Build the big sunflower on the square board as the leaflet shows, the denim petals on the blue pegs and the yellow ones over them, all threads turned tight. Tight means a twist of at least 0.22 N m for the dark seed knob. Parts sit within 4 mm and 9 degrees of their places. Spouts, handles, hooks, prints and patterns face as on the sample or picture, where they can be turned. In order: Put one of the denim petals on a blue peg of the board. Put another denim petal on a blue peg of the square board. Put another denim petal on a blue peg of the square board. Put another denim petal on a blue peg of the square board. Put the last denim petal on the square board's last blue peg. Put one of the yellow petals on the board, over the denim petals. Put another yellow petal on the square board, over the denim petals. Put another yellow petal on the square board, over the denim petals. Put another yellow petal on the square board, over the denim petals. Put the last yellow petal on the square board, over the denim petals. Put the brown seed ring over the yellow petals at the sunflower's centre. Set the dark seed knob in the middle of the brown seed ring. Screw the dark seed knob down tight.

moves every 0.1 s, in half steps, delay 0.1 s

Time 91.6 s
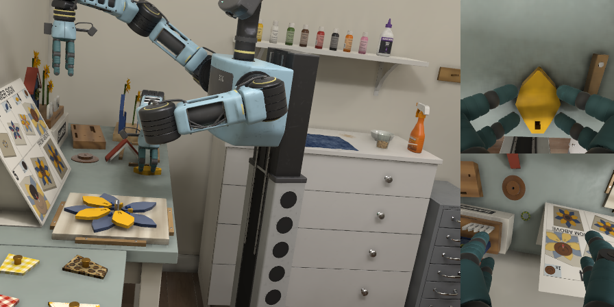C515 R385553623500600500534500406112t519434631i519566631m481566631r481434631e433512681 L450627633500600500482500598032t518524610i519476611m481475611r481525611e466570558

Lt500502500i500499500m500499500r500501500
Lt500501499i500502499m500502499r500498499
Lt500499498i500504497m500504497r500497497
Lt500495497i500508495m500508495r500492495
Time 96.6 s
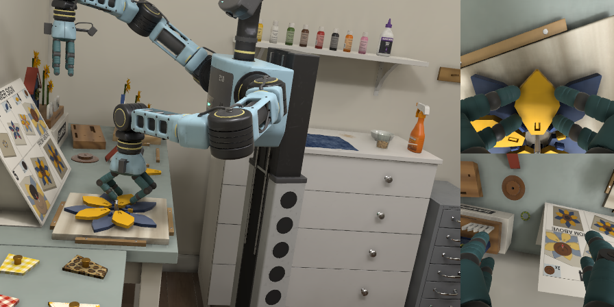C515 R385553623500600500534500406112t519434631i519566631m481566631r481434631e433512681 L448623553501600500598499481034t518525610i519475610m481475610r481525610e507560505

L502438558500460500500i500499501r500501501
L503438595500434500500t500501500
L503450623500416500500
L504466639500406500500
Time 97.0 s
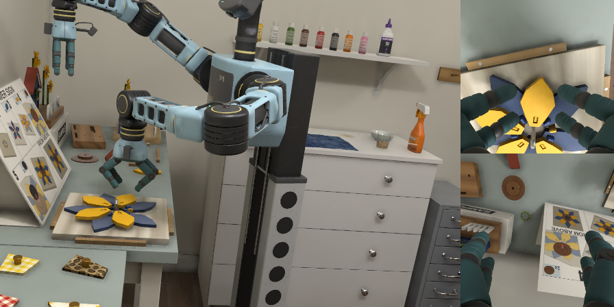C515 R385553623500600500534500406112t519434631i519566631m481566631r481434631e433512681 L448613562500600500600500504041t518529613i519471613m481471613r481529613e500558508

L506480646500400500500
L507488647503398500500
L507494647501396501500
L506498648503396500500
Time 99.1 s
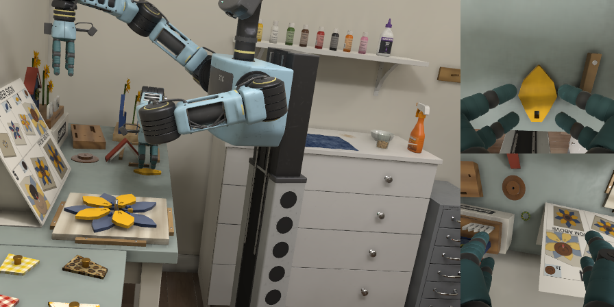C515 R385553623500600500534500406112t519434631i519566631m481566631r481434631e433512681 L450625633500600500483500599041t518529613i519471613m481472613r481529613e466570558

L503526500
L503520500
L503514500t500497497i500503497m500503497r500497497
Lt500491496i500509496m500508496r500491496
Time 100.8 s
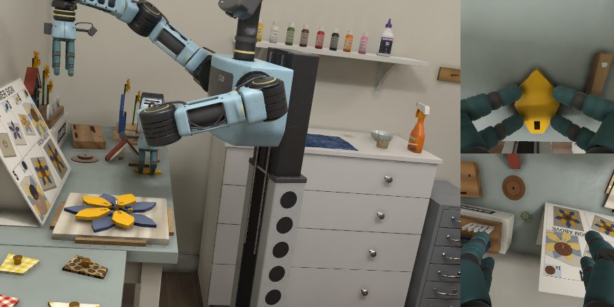C515 R385553623500600500534500406112t519434631i519566631m481566631r481434631e433512681 L450628633500600500485500599029t518522609i519477610m481477610r481523609e466572558

L509414448500450500500
L512420419500426500500
L514436402500410500500
L516456392499400499500e531482405
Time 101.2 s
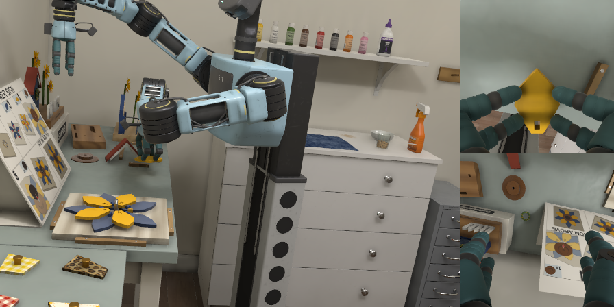C515 R385553623500600500534500406112t519434631i519566631m481566631r481434631e433512681 L451615625500600500458499591029t518522609i519477610m481477610r481523609e466568552

L516470389500396497500e540476399
L516480389500394497500
L516486389500394497500
L516492389499394499500
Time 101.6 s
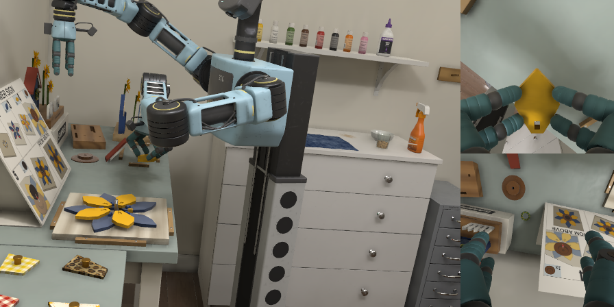C515 R385553623500600500534500406112t519434631i519566631m481566631r481434631e433512681 L453610605500600501412499547029t518522609i519477610m481477610r481523609e475565532

L516496389499394499500
L516498389499394499500
L516500389499394499500m500508495r500493497
L517500391499394499500
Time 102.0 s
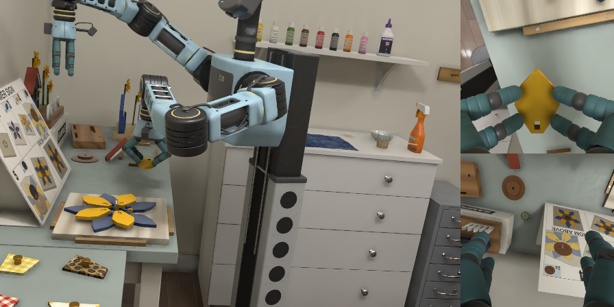C515 R385553623500600500534500406112t519434631i519566631m481566631r481434631e433512681 L455609587499600501401499489029t518522609i519477610m481477610r481523609e487565518

L517500391499394499500
L517500391499394499500
L516502389499396499500
L517504391499396499500
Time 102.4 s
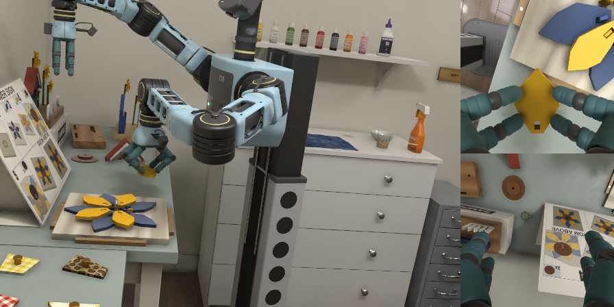C515 R385553623500600500534500406112t519434631i519566631m481566631r481434631e433512681 L458609569499600501424500435029t518522609i519477610m481477610r481523609e503564508

L517504391499396499500
L516506392499396499500
L514510394499396499500
L513522398499402499500
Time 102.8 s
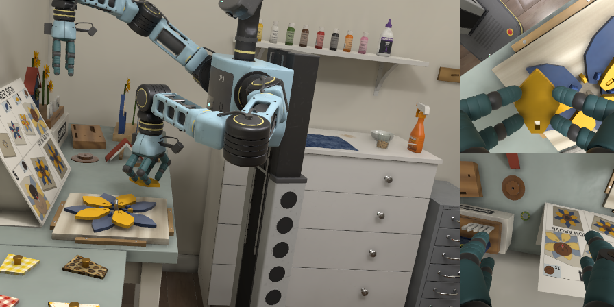C515 R385553623500600500534500406112t519434631i519566631m481566631r481434631e433512681 L460611551500600501473501404029t518522609i519477610m481477610r481523609e519561502

L513532409500412500500
L511546438497440500500
L507550467497468500500
L504540490
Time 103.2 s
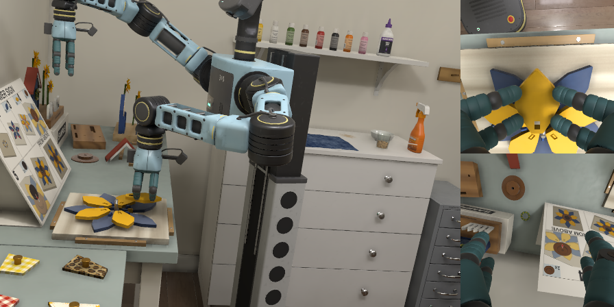C515 R385553623500600500534500406112t519434631i519566631m481566631r481434631e433512681 L462617539500600500512500401029t518523609i519477610m481477610r481523609e528560501

hold
hold
hold
hold
hold
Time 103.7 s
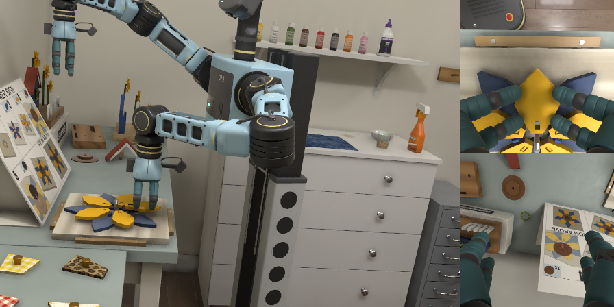C515 R385553623500600500534500406112t519434631i519566631m481566631r481434631e433512681 L462620539500600500513500401029t518523609i519477610m481477610r481523609e529560502

L500500503501502501500
L500502503
L501506501
L501510501500502500500
L501514501
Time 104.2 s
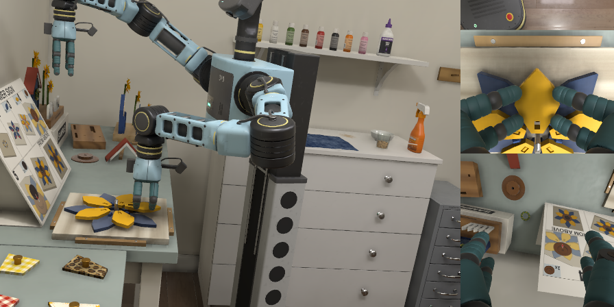C515 R385553623500600500534500406112t519434631i519566631m481566631r481434631e433512681 L462621539499600500513500401029t518523609i519477610m481477610r481523609e529560502

L501512501
hold
hold
hold
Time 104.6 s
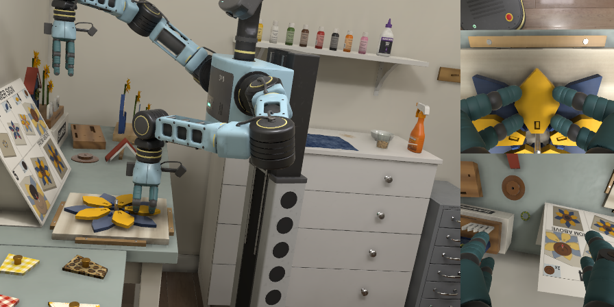C515 R385553623500600500534500406112t519434631i519566631m481566631r481434631e433512681 L462623539500600500512500401029t518523609i519477609m481477610r481523609e529561502

Lt500497498i500504498m500504498r500496498
Lt500499500i500499500m500500501r500499500
Lt500502500i500498500m500498500r500502500
Lt500503500
Lm500498500
hold
L501488501
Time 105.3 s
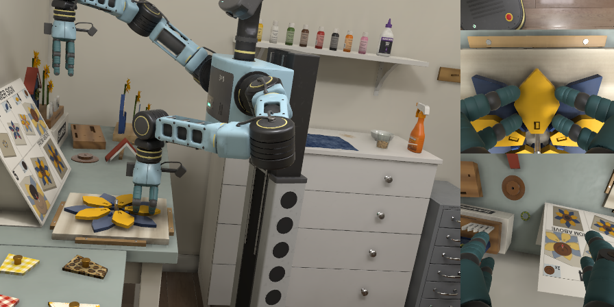C515 R385553623500600500534500406112t519434631i519566631m481566631r481434631e433512681 L462623539500600500512500401034t518525609i519475610m481475610r481525609e529561502

L501470501
L504440499500498500500
L511408491500494500500
L528390477500486500500
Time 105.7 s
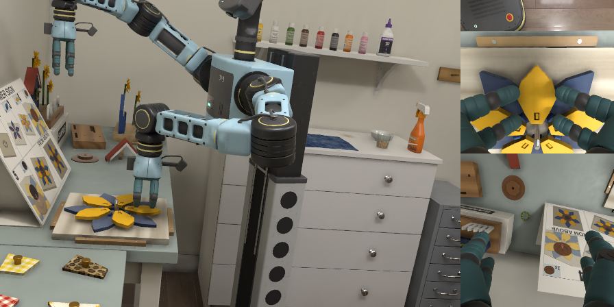C515 R385553623500600500534500406112t519434631i519566631m481566631r481434631e433512681 L462615538499600500513500401034t518525609i519475610m481475610r481525609e530559501

L549390456500476500500
L571410436500466500500
L590440420501456499500
L598468411500452497500
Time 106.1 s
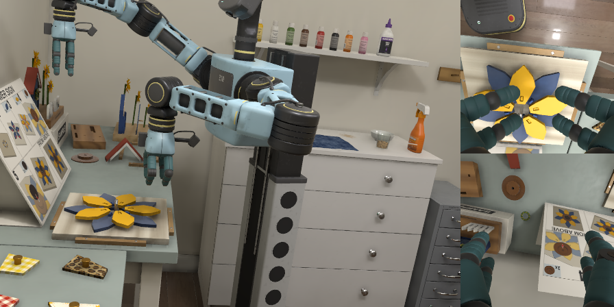C515 R385553623500600500534500406112t519434631i519566631m481566631r481434631e433512681 L471600529499600500529501404034t518525609i519475610m481475610r481525609e544550502

L601486411500450497500
L590494420499456499500
L573498437499464499500
L549498458499476499500
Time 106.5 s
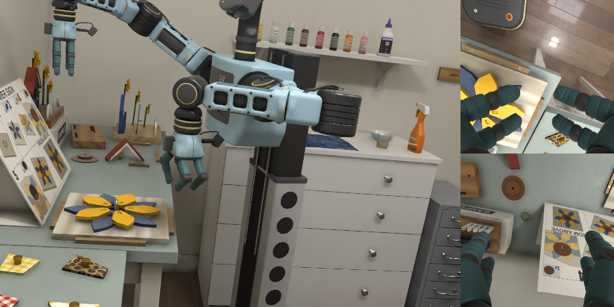C515 R385553623500600500534500406112t519434631i519566631m481566631r481434631e433512681 L485598517499600500550501413034t518525609i519475610m481475610r481525609e560543508

hold
L510498493
hold
hold
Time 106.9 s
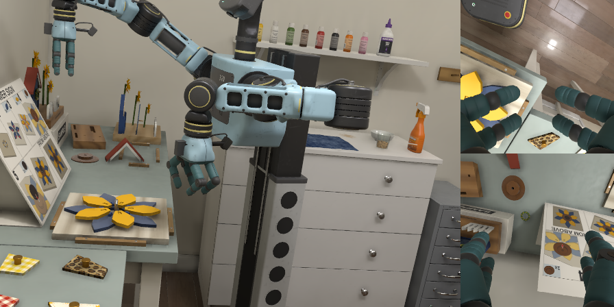C515 R385553623500600500534500406112t519434631i519566631m481566631r481434631e433512681 L489598513500600500557500418034t518525609i519475610m481475610r481525609e566540512

hold
B500501501
B500507511
L501500501 B500518528
B500528545
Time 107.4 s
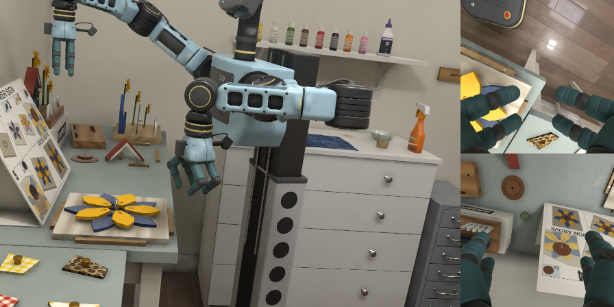C515 R385553621500600500535500406112t519434631i519566631m481566631r481434631e432512679 L491598512500600500558500418034t518525609i519475610m481475610r481525609e568540511

B500531551
B500527544
B501517527
hold
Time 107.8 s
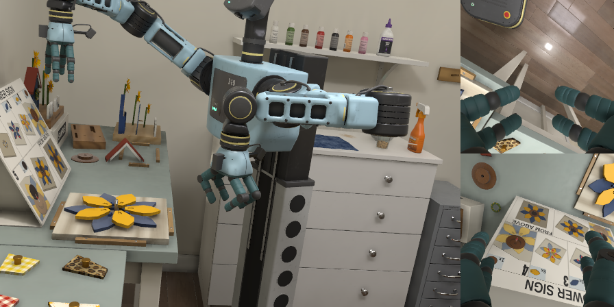C515 R392553590500600501547501412112t519434631i519566631m481566631r481434631e431512656 L511599496500600501568501426034t518525609i519475610m481475610r481525609e587540507

hold
hold
hold
hold
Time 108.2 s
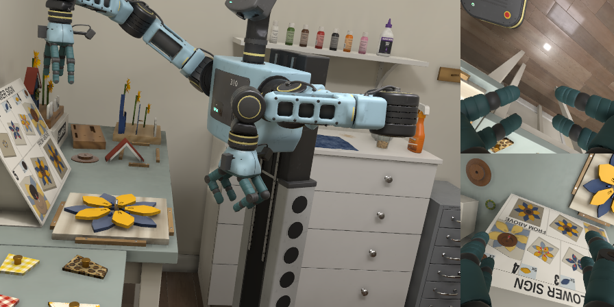C515 R392553590500600500548500412112t519434631i519566631m481566631r481434631e431512653 L512598497500600499569500427034t518525609i519475610m481475610r481525609e589540506

hold
hold
hold
hold
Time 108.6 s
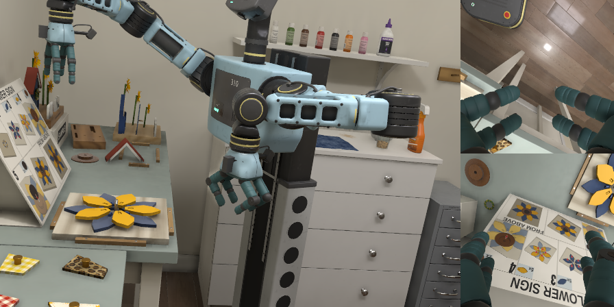C515 R393553588500600500548500412112t519434631i519566631m481566631r481434631e431512653 L513598495500600500569500428034t518525609i519475610m481475610r481525609e589540506

hold
hold
R501500504t500506500i500494500m500494500r500506500
R503510517t500512500i500488500m500488500r500512500
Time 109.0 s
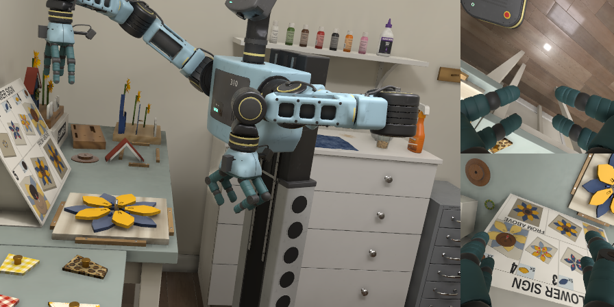C515 R393553588500600500548500412112t519434631i519566631m481566631r481434631e431512653 L513598495500600500569500427034t518525609i519475610m481475610r481525609e589540506

R502524535t500512500
R505548561t500511500i500489500m500489500r500511500
R507566585t500511500i500489500m500489500r500511500
R508582603500502500500t500511500i500489500m500489500r500511500
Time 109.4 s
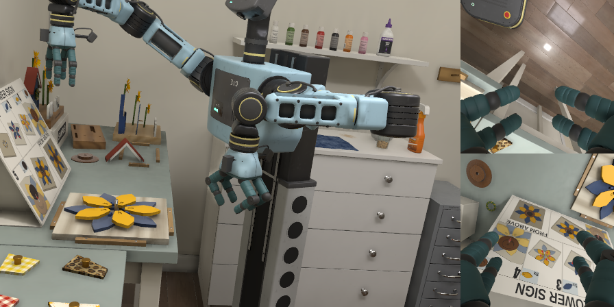C515 R393556592500600500548500412091t519447631i519554631m481554631r481446631e430513658 L513598495500600500569500427034t518525609i519475610m481475610r481525609e589540506

R510588610t500511500i500489500m500489500r500511500
R511592614t500511500i500489500m500489500r500511500
R511592614t500511500i500489500m500489500r500511500
R511594614t500504500i500489500m500489500r500511500
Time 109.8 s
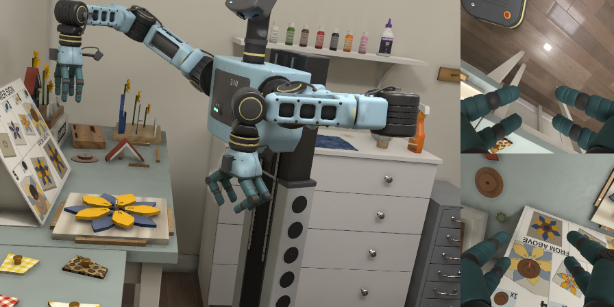C515 R394572611499600500547500412062t519462631i519540632m481540632r481460632e430520682 L513598495500600500569500427034t518525609i519475610m481475610r481525609e589540506

R511594612t500505500i500496500m500496500r500504500
R510596610501502499500i500495500m500495500r500505500
R510598607t500508498i500490498m500490498r500510498
R510602605t500501499i500498499m500498499r500502499
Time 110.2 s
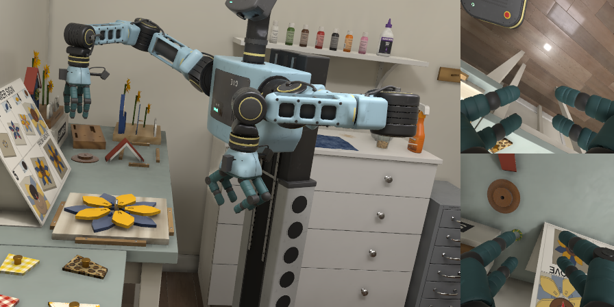C515 R395586627499600500547500412050t519467632i519534632m481534632r481466632e432528695 L513598495500600500569500427034t518525609i519475610m481475610r481525609e589540506

R511604600
R510608590500502500500i500503500m500503500r500497500
R509608579t500499501
R506594556
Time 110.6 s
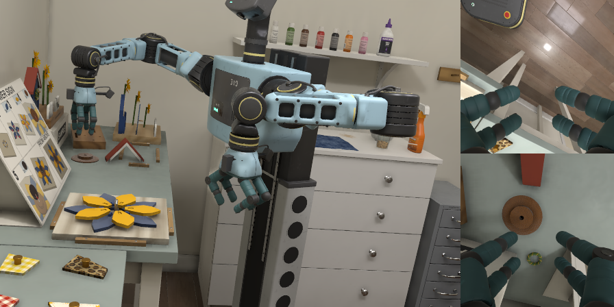C515 R397603643500600500546500411045t519469630i519531631m481531631r481469631e438539707 L513598496500600500569500427034t518525609i519475610m481475610r481525609e589540506

R505574535
R503544517
hold
R503506503
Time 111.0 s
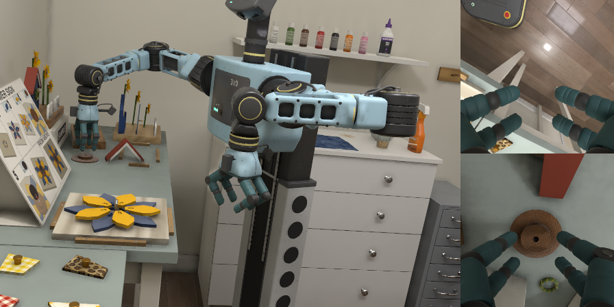C515 R397617651500600500546500411046t519469631i519531631m481531631r481469631e441545711 L513598496500600500569500427034t518525609i519475610m481475610r481525609e589540506

hold
hold
R501498501
R500504500
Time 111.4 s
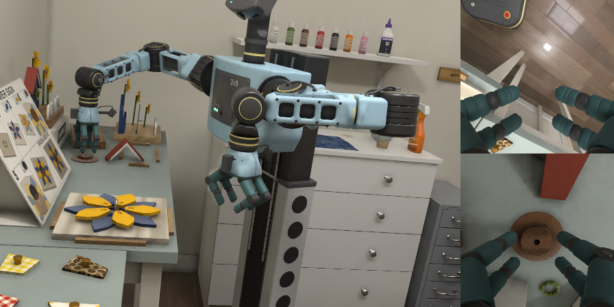C515 R398617651500600500546500411046t519469631i519531631m481531631r481469631e441545712 L513598496500600500569500427034t518525609i519475610m481475610r481525609e589540506

R499516501
R499526501
R500532503
R501530501
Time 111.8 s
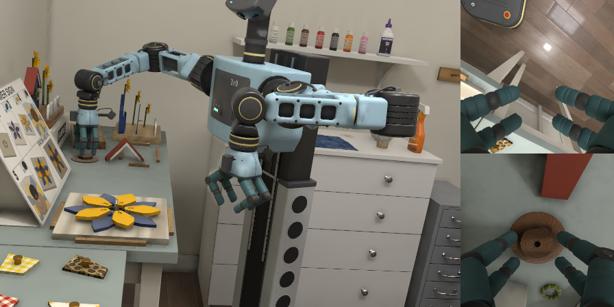C515 R397620651500600500546500411046t519469631i519531631m481531631r481469631e441545711 L513598495500600500569500427034t518525609i519475610m481475610r481525609e589540506

R503522500
R503514500t500512500i500489501m500489501r500511501
Rt500504499i500496500m500496500r500504500
R501502501t500504499i500497500m500497500r500503500
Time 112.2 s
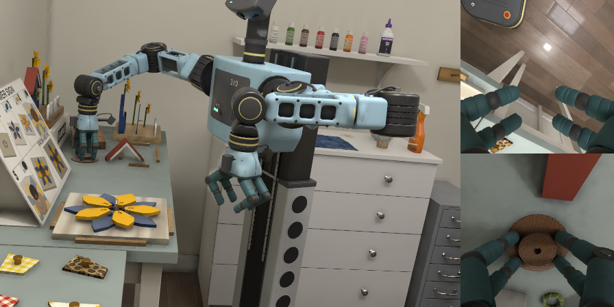C515 R397624651500600500546500411035t519475631i519526631m481526631r481474631e440546710 L513598496500600500569500427034t518525609i519475610m481475610r481525609e589540506

Rt500506500i500495500m500495500r500505500
Rt500504500
Rt500504500
Rt500501500i500499500m500498500r500501500
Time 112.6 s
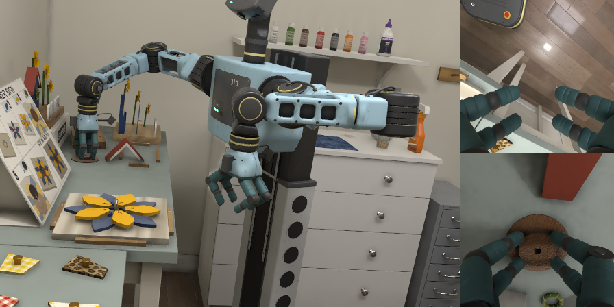C515 R397623651500600500546500411030t519477631i519523631m481524632r481477631e440546710 L513598495500600500569500427034t518525609i519475610m481475610r481525609e589540506

Rt500505499i500494498m500493498r500506498
Rt500508497i500489496m500488496r500511496
Rt500509497i500487496m500486496r500513496
Rm500487496
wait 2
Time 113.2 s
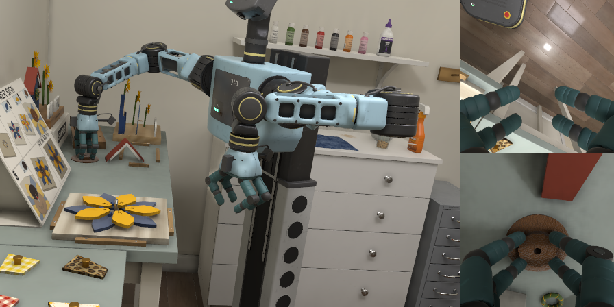C515 R397624651500600500546500411027t519478630i519522631m481522631r481479631e440546710 L513598495500600500569500427034t518525609i519475610m481475610r481525609e589540506

R501492501
R501474501
R504446490500498500500
R511418474500496500500
R519406449500492500500
